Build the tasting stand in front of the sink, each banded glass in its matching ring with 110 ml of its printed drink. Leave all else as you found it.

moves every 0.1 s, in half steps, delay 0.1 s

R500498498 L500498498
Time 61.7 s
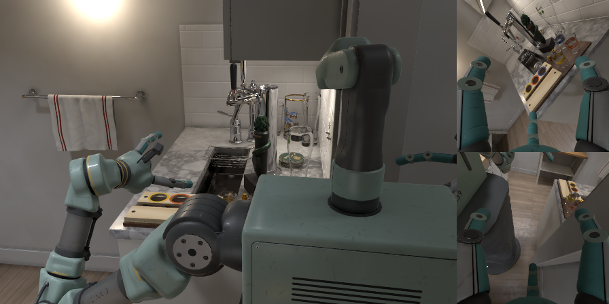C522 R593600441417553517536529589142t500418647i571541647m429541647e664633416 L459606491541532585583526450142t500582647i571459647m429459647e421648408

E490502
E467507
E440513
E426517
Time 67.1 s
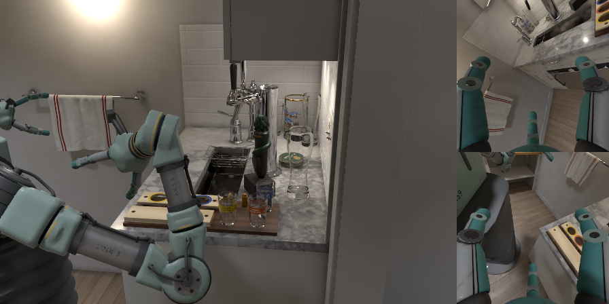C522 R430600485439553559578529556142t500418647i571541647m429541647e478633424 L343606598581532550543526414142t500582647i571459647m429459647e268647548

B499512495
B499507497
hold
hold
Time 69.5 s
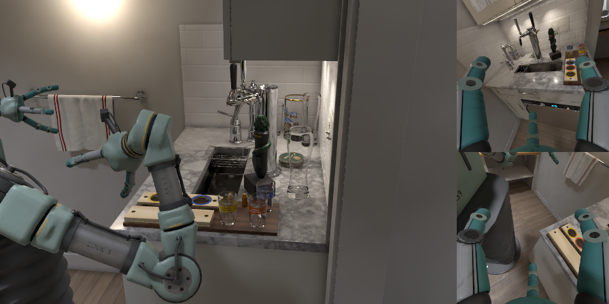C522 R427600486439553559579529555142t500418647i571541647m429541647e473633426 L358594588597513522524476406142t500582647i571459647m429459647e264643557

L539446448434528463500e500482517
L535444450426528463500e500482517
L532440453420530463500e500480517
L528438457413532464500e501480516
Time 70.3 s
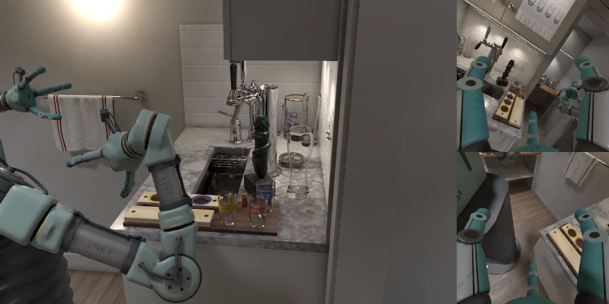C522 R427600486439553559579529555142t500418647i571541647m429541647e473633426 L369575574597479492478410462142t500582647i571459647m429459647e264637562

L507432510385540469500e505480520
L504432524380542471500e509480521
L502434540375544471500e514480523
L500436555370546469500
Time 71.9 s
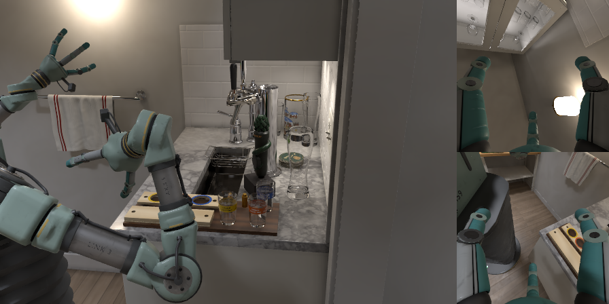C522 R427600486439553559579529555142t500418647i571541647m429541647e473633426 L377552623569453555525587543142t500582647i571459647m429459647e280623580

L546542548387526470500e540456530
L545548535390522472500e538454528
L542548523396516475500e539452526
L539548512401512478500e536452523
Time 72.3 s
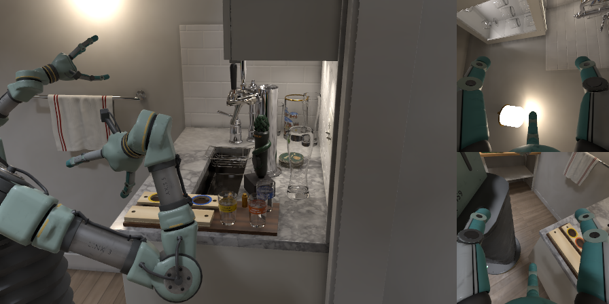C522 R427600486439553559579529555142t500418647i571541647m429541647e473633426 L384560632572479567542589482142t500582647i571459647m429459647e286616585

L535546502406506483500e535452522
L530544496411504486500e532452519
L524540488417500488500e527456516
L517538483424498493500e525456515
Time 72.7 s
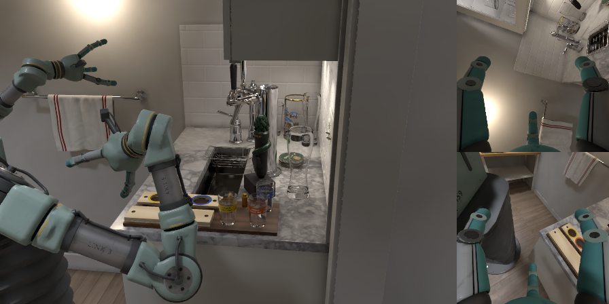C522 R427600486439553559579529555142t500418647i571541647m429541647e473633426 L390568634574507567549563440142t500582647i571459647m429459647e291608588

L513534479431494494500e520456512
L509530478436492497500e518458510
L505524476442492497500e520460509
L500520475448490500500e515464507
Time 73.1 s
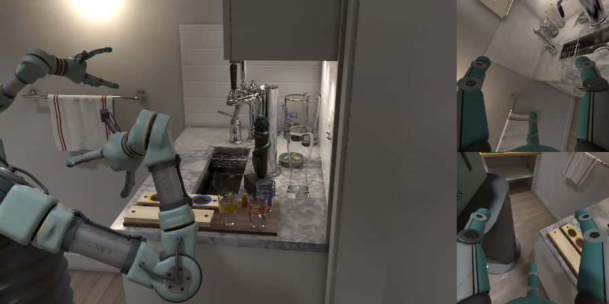C522 R427600486439553559579529555142t500418647i571541647m429541647e473633426 L392574631573528563552538423142t500582647i571459647m429459647e294601590

L498518474453490501500
L496514476459490503500
L495510477465490504500
L492508480470492504500
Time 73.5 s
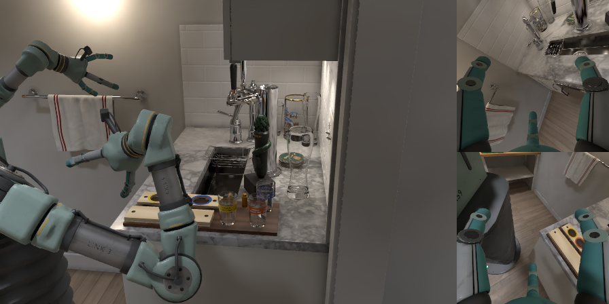C522 R427600486439553559579529555142t500418647i571541647m429541647e473633426 L392579627569546556557514419142t500582647i571459647m429459647e296595591

L493506481474492502500
L493504484479494501500
L495502486483494502500
L495500489489496503500
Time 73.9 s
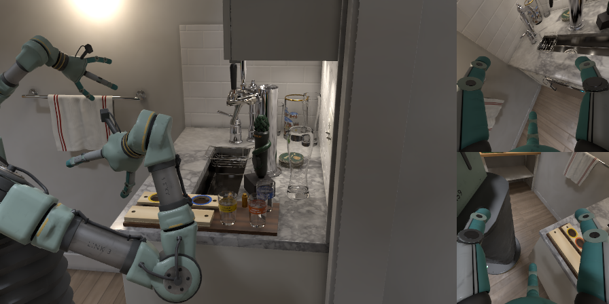C522 R427600486439553559579529555142t500418647i571541647m429541647e473633426 L391581624566555552560503420142t500582647i571459647m429459647e297592592

L496498493493496501500
hold
hold
L499498496
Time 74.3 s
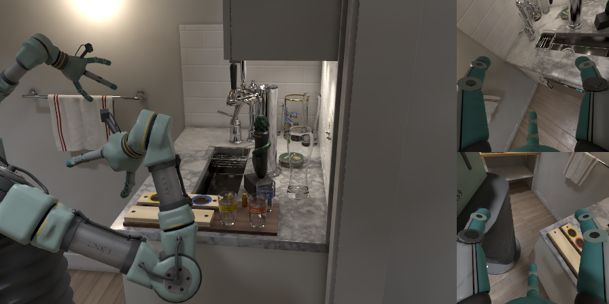C522 R427600486439553559579529555142t500418647i571541647m429541647e473633426 L391581624564557551562500421142t500582647i571459647m429459647e298591592

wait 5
L497494497
L497494494
hold
L499496496
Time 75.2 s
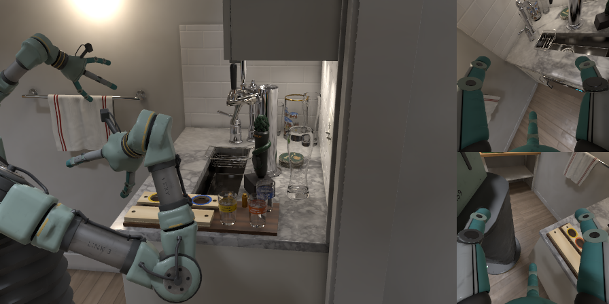C522 R427600486439553559579529555142t500418647i571541647m429541647e473633426 L391581623564557551562500421142t500582647i571459647m429459647e298590592

hold
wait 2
B502504497
B504511492
B507518486
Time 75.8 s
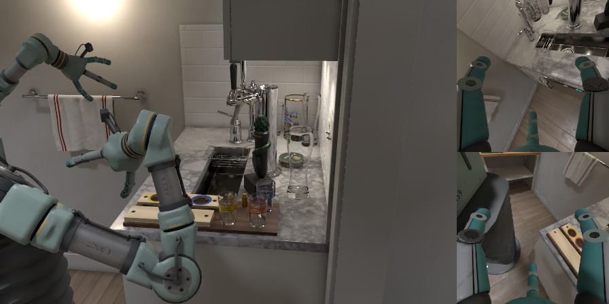C522 R428600486439553560579529555142t500418647i571541647m429541647e473633426 L391580623564557551562500421142t500582647i571459647m429459647e298590592

B509524482
B512531478
B514537473
B517542468
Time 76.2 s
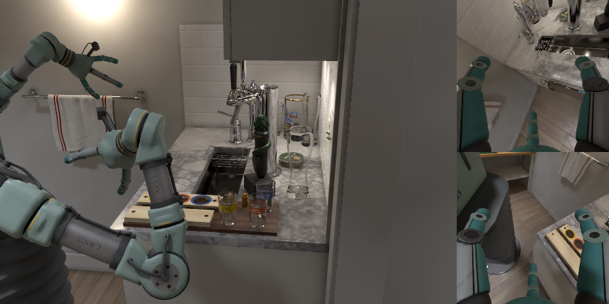C522 R425600491442553562581529551142t500418647i571541647m429541647e467633429 L395580630567557548558500419142t500582647i571459647m429459647e300590603

B519547465
B521552461
B523556458
B525560455
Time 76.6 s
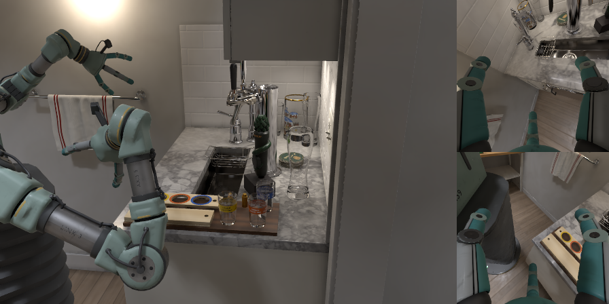C522 R420600502449553568586529543142t500418647i571541647m429541647e455633436 L404580642571557541550500413142t500582647i571459647m429459647e307590626

B527564453
B528567450
B529568448
B530570447
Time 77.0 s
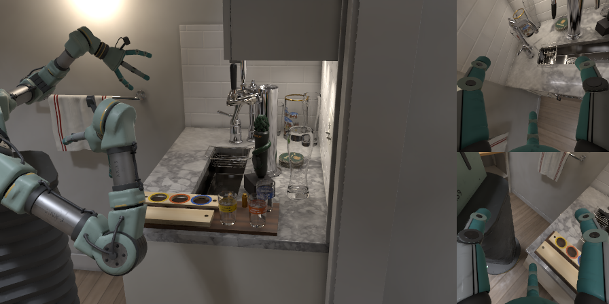C522 R414600520460553575591529529142t500418647i571541647m429541647e441633447 L419581661577557530536500407142t500582647i571459647m429459647e319590655

B530571446
B530571446
B530571446
B530571447
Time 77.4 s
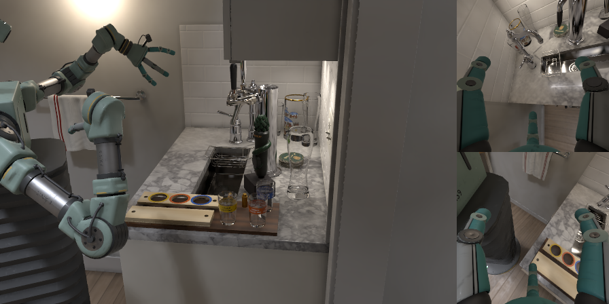C522 R411600538472553580595529515142t500418647i571541647m429541647e427633462 L438581677580557517521500402142t500582647i571459647m429459647e338590686

B530569448
B529567450
B527564452
B525561454
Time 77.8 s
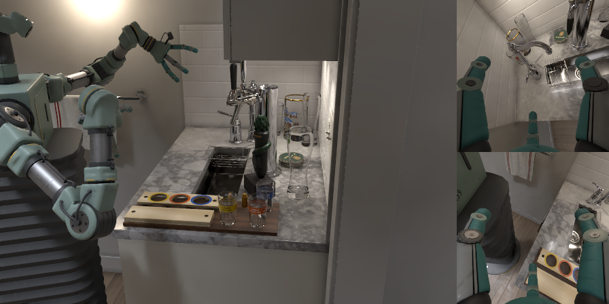C522 R412600557484553583596529501142t500418647i571541647m429541647e416633479 L458581690582557505507500400142t500582647i571459647m429459647e361590714

B524557456
B522554460
B520549463
B517544467
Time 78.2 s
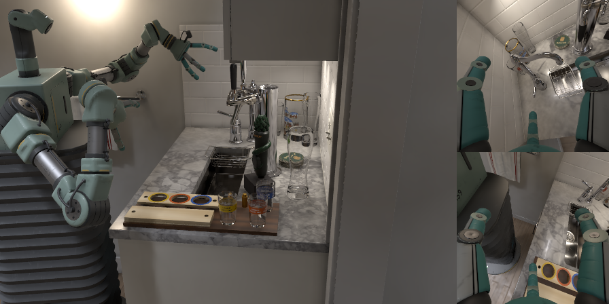C522 R413600571494553585595529489142t500418647i571541647m429541647e408633494 L476581698582557495494500400142t500582647i571459647m429459647e384590734

B515538471
B513532476
B511526481
B508520486
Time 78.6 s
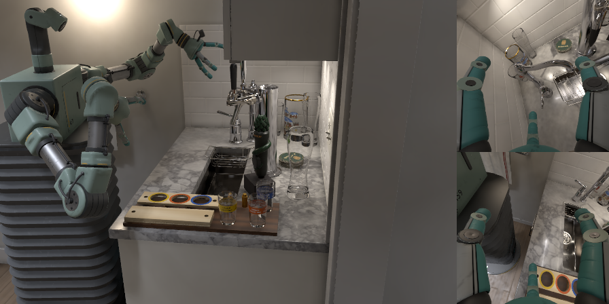C522 R416600580500553585594529482142t500418647i571541647m429541647e404633504 L488581702581557489487500401142t500582647i571459647m429459647e400590745

B505514490
hold
hold
hold
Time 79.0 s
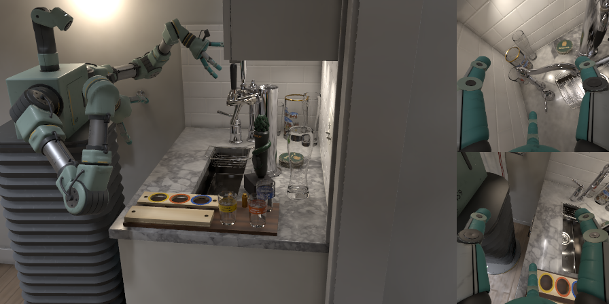C522 R417600583502553585593529479142t500418647i571541647m429541647e403633508 L492581703581557487484500401142t500582647i571459647m429459647e406590750

hold
hold
hold
hold
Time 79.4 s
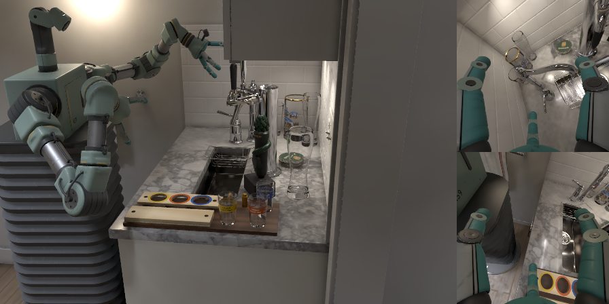C522 R416600582502553585594529479142t500418647i571541647m429541647e403633508 L492580702581557487484500401142t500582647i571459647m429459647e406590750

hold
hold
hold
hold
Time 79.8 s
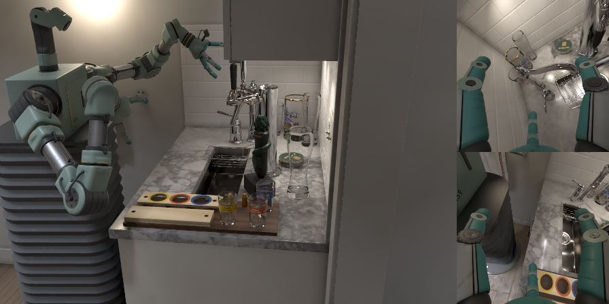C522 R417600583502553585594529479142t500418647i571541647m429541647e403633508 L492581703581557487484500401142t500582647i571459647m429459647e406590750

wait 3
R496498500
R494496502500498500500
R492494504e500494496
R490490508502496500500e498492492
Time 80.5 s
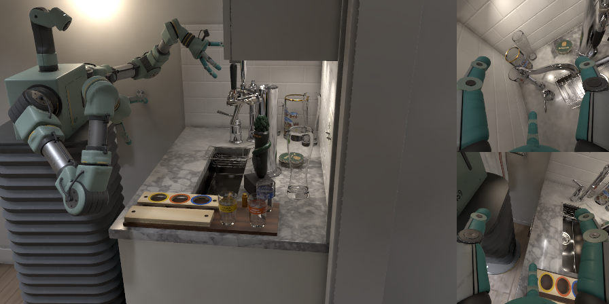C522 R416600583502553585594529480142t500418647i571541647m429541647e403633509 L492581702581557487484500401142t500582647i571459647m429459647e406590750

R488488510504494502500e496488488
R484486512504492504500e498486488
R482484514506490504500e498484486
R478480516506490506500e498480484
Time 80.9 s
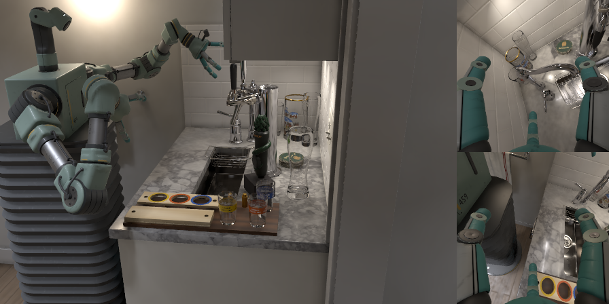C522 R415598585499551586594530483142t500418647i571541647m429541647e403631507 L492581702581557487484500401142t500582647i571459647m429459647e406590750

R476478520508490508500e496478482
R472474523510488512500e494474480
R469472525512488514500e492472478
R467466525514488518500e492470476
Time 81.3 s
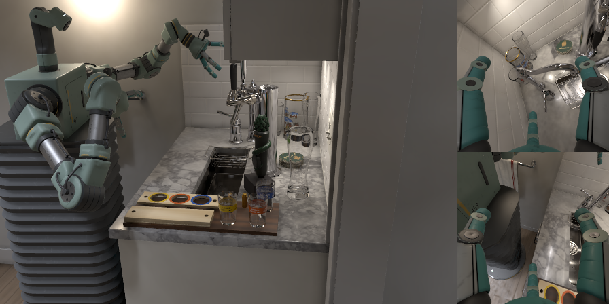C522 R411595588491548588593535490142t500418647i571541647m429541647e402628504 L492581702581557487484500401142t500582647i571459647m429459647e406590750

R465462527514488522500e491468474
R465458527517490526500e489464474
R467452527519490530500e487464472
R469448525521494536500e483462470
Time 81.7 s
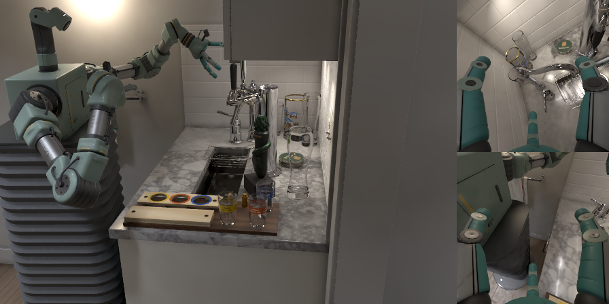C522 R406589592480539590589546499142t500418647i571541647m429541647e401622500 L492581702581557487484500401142t500582647i571459647m429459647e406590750

R472442525523496542500e481462470
R478438522525500547500e475460467
R488432522527504553500e475460471
R500430520527510559500e471458469
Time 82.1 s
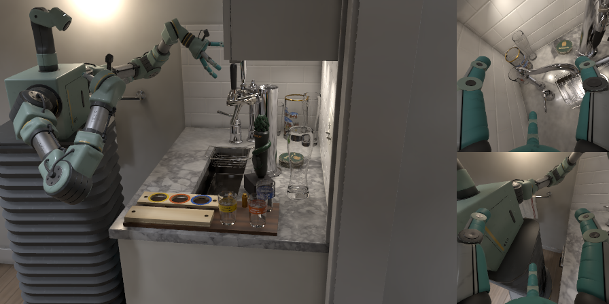C522 R401580597471522593576565508142t500418647i571541647m429541647e398615495 L492581702581557487484500401142t500582647i571459647m429459647e406590750

R516428516527514565500e471460471
R534428511527520571500e467462469
R554432505530526575500e465460473
R576438498530532581500e461460471
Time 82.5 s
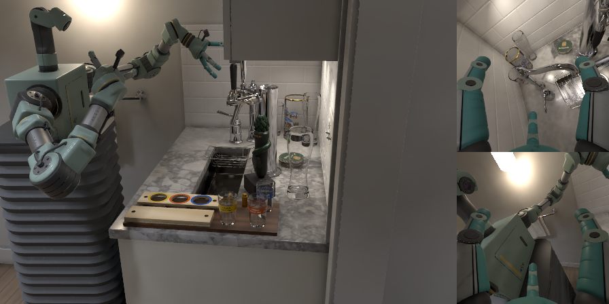C522 R404568599475498597549586514142t500418647i571541647m429541647e393608490 L492581702581557487484500401142t500582647i571459647m429459647e406590750

R596450488530540583500e457460473
R616466476528546587500e453460471
R631486461528552591500e449464471
R643510443526558593500e447462475
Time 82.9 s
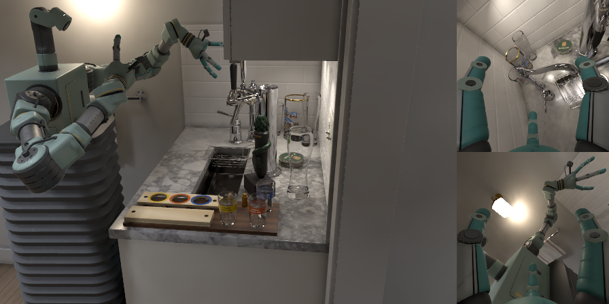C522 R421560598502477597509597523142t500418647i571541647m429541647e387602486 L492581702581557487484500401142t500582647i571459647m429459647e406590750

R646532425526564593500
R646554409526566595500
R636568397528566595500
R620574394532564595500e464478487
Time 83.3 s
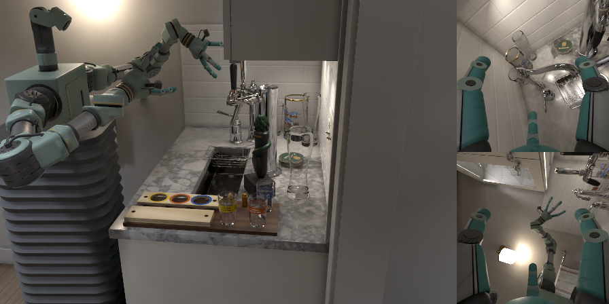C522 R446565586547477585470587540142t500418647i571541647m429541647e378596481 L492581702581557487484500401142t500582647i571459647m429459647e406590750

R602574398536560593500
R582572410540556593500
R563568427542552589500
R545564441544548587500
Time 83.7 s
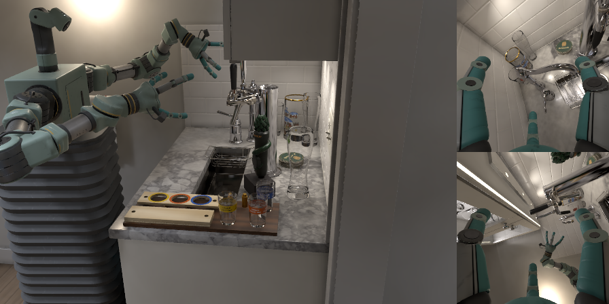C522 R464577569579495562450554568142t500418647i571541647m429541647e373593480 L492581702581557487484500401142t500582647i571459647m429459647e406590750

R527566451542544583500
R513570458538542581500
R497572462534542577500
R485574466528542575500
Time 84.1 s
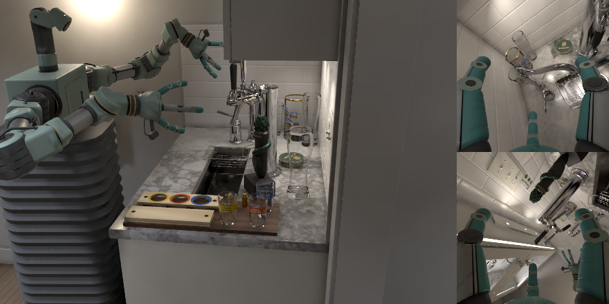C522 R469589560588523543454512588142t500418647i571541647m429541647e375591480 L492581702581557487484500401142t500582647i571459647m429459647e406590750

R471572471523540572500
R461568473517538568500
R453562473513536564500
R447556475507532560500
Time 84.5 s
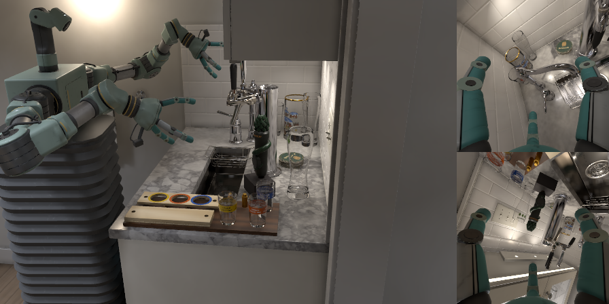C522 R465602555581551529475485596142t500418647i571541647m429541647e378589481 L492581702581557487484500401142t500582647i571459647m429459647e406590750

R444550477503530556500e526490509
R440542477499528550500e522492508
R440536477497526546500e522490510
R440528477495522542500e518490508
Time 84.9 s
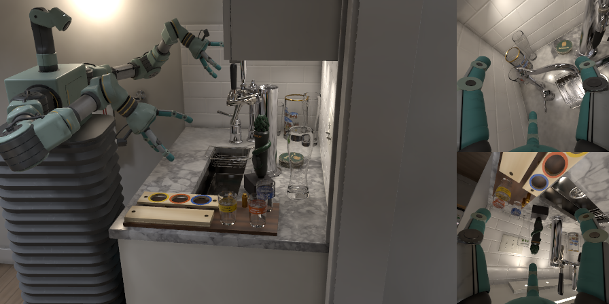C522 R456611551566573518497479598142t500418647i571541647m429541647e381586482 L492581702581557487484500401142t500582647i571459647m429459647e406590750

R444520479493520538500e518490506
R446514479491518534500e518486508
R450510479489516528500e518486510
R456506481489514526500e516488506
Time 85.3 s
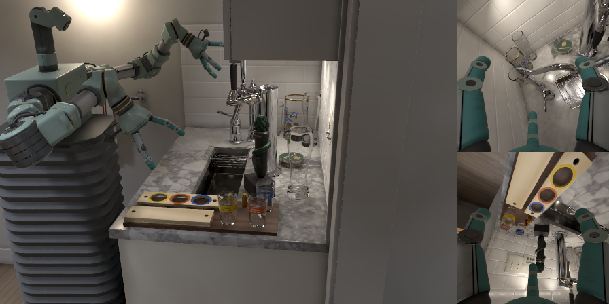C522 R447615547551586508512483598142t500418647i571541647m429541647e383585483 L492581702581557487484500401142t500582647i571459647m429459647e406590750

R460502483490510522500e514490508
R464500485490508518500e512492506
R468498485490506516500e510494504
R474498487492506512500e508494504
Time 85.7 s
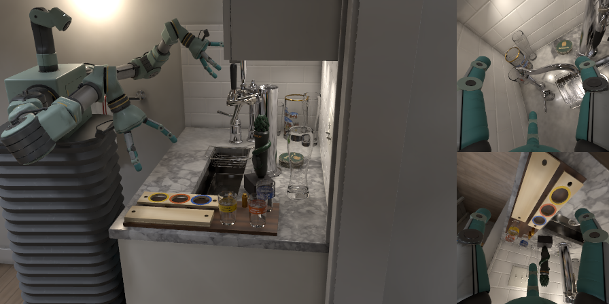C522 R440616544540592501519491598142t500418647i571541647m429541647e385583484 L492581702581557487484500401142t500582647i571459647m429459647e406590750

R478496488492504510500e510494506
R484496492494504508500e510498504
R486496494
R490498496498502504500
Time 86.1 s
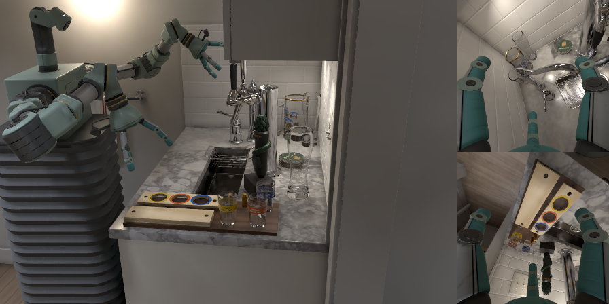C522 R437616542535594496522496597142t500418647i571541647m429541647e386582484 L492581702581557487484500401142t500582647i571459647m429459647e406590750

hold
R496498498
hold
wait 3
R496496500
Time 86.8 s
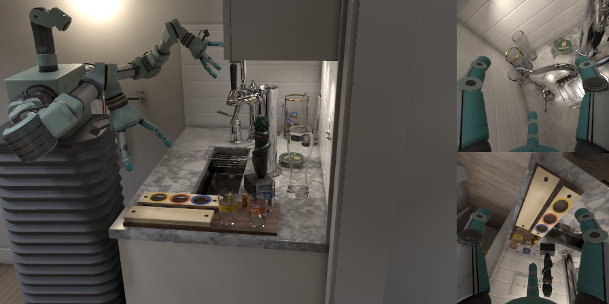C522 R436616541534594495523497597142t500418647i571541647m429541647e386582485 L492581702581557487484500401142t500582647i571459647m429459647e406590750

hold
R496494500
R496496500
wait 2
R506524500500498508500t500507500i494497500m506497500
R514552500500496516500t500512500i490494500m510494500
